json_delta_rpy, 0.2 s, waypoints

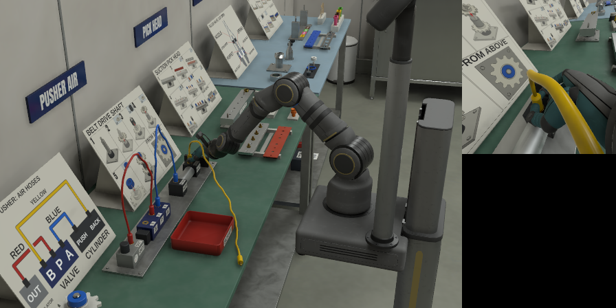R 641 -152 60, 76 22 -61, 19 -98 -12, 3, tips 15 28 90, 15 50 92, 5 38 53. Camera -166 1662 1058, 30 -84 -44, -94 -33 -2

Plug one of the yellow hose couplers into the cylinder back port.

{"arm": {"position": {"x": -0.7, "y": 0.0, "z": -0.3}, "rotation": {"roll": 0.1, "pitch": 0.1, "yaw": -0.1}, "grip": 0.05, "thumb": {"thumb_x": 0.0, "thumb_y": -1.5, "thumb_z": 0.0}, "index": {"index_x": -0.2, "index_y": 1.0, "index_z": 0.0}, "middle": {"middle_x": 0.0, "middle_y": -0.5, "middle_z": 0.7}}}
